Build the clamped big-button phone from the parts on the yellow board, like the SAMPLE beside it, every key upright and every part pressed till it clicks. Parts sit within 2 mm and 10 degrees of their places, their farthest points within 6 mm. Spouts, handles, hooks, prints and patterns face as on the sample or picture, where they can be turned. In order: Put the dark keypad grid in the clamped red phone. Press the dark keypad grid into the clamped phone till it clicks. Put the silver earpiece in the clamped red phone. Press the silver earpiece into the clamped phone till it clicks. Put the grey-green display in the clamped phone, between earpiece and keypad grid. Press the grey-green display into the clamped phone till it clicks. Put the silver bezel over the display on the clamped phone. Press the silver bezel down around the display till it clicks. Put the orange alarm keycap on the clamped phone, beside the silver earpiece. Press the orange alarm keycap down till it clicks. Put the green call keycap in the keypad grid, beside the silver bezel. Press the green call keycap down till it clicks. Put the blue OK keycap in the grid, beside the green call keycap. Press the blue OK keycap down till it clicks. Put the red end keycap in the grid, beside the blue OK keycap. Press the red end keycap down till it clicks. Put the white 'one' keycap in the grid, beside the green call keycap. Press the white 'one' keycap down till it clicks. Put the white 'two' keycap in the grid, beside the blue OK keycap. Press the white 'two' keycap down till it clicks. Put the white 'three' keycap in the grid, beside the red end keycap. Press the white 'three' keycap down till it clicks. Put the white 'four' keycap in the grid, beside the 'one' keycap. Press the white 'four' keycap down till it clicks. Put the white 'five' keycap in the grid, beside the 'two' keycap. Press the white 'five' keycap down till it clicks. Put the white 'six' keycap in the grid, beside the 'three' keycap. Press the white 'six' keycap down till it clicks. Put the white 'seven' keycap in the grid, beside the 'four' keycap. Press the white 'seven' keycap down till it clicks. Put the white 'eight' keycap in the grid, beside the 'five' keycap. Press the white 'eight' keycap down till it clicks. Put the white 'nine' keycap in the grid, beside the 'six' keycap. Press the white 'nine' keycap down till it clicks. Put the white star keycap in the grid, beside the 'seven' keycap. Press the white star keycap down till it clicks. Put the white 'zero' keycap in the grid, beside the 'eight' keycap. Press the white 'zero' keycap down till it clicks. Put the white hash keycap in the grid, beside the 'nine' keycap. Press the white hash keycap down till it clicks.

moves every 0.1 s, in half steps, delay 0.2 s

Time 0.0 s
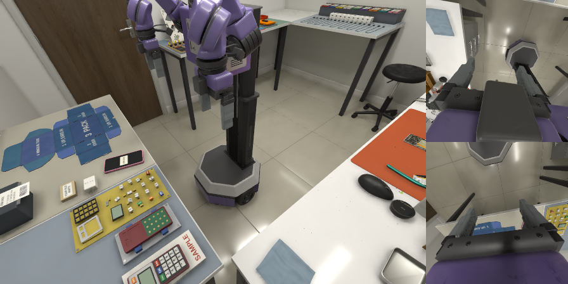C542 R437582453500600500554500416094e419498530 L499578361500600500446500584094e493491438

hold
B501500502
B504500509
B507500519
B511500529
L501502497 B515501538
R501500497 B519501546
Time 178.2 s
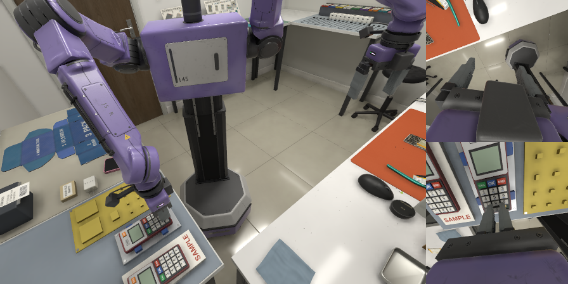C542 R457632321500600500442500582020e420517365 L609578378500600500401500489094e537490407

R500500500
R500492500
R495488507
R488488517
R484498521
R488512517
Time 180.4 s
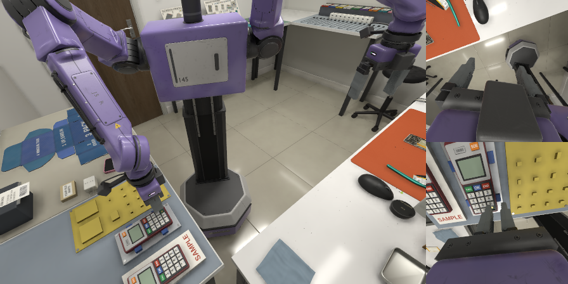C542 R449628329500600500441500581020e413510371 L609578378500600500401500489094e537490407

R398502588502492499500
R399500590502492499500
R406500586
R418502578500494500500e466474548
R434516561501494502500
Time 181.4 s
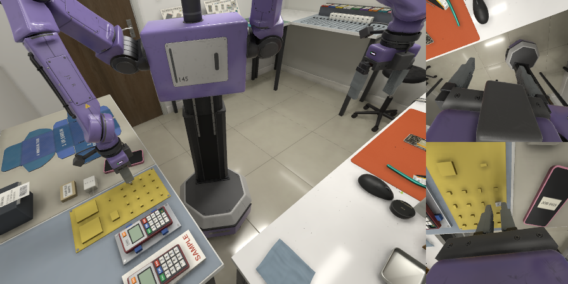C542 R419633355500600500435500576020e399501383 L609578378500600500401500489094e537490407

hold
R501502502
hold
hold
R500500500
R500504500
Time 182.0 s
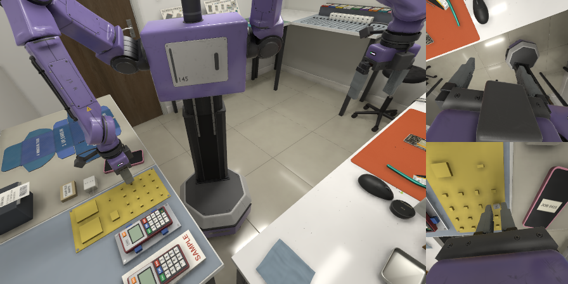C542 R419634355500600500435500576020e400502382 L609578378500600500401500489094e537490407

R500512500
R500518500
R500516500
R499512498
hold
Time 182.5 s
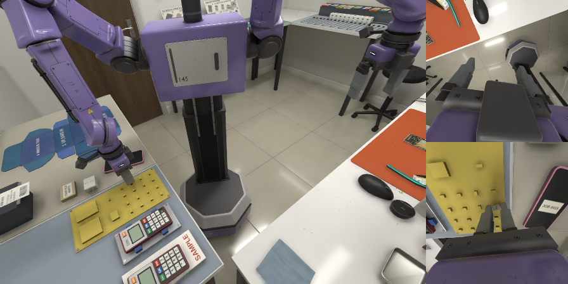C542 R419636355500600500435500576020e401503380 L609578378500600500401500489094e537490407

hold
R500500500
R500500500500500500490
hold
hold
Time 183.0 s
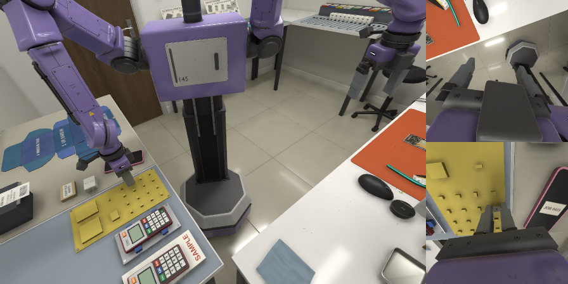C542 R419637355500600500435500576014e401503380 L609578378500600500401500489094e537490407

hold
R500500500500500500496
R500500500500500500505
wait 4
R500484500
R502470499
R513458489
R527456478500502500500
R550462457500504500500
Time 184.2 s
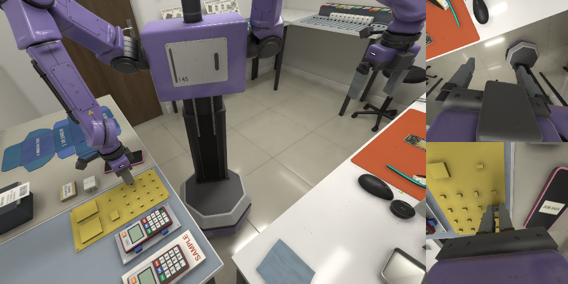C542 R419634355500600500435500576014e399501383 L609578378500600500401500489094e537490407

R568470440500506500500
R585482424500506500500
R595492417499508498500
R601498415499508498500
R601500415499508498500e560536446
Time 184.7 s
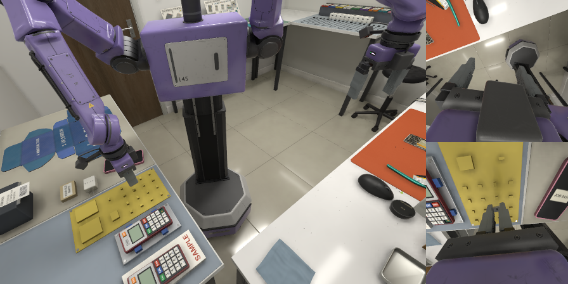C542 R431628345499600500437499578014e403503379 L609578378500600500401500489094e537490407

R596500419499506498500e561536452
R586500426499506498500
R567506442
R549512458499504498500
R528518475
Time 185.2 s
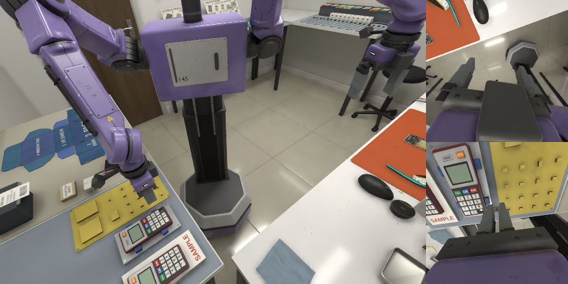C542 R449628329500600500441500581014e414510370 L609578378500600500401500489094e537490407

R513520487
hold
R502508499
hold
hold
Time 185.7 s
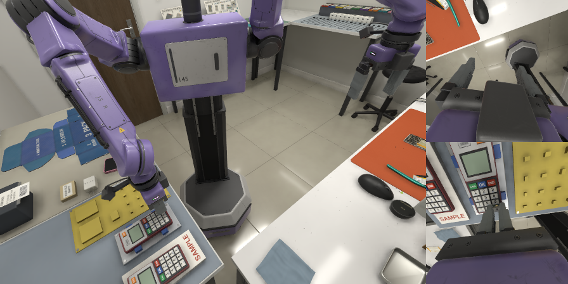C542 R454631324501600500442500581014e417514367 L609578378500600500401500489094e537490407

hold
R500504500
R500506500
R500510500
R500510500
hold
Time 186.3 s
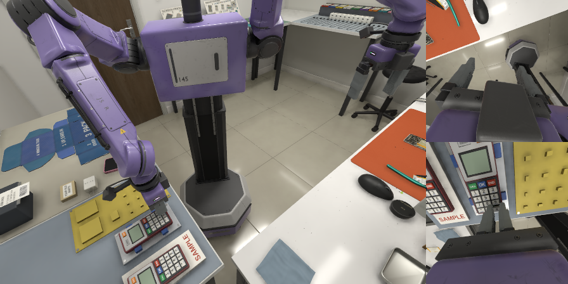C542 R455631325500600500442500581014e417514367 L609578378500600500401500489094e537490407

hold
hold
R500504500500500500510
R500504500500500500506
hold
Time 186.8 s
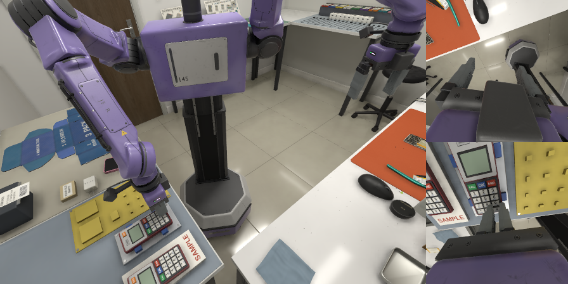C542 R455632325500600500442500581024e418515366 L609578378500600500401500489094e537490407

hold
R498498501
R498492501
R504488494
R512488483
R516498479
R513512485
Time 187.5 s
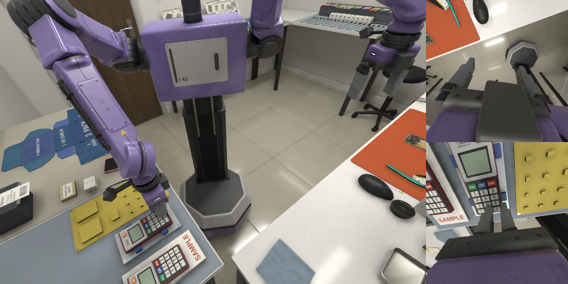C542 R455631324500600500442500581020e417514367 L609578378500600500401500489094e537490407

R507528492
R501538497
R500540500
R500540500
R500540500
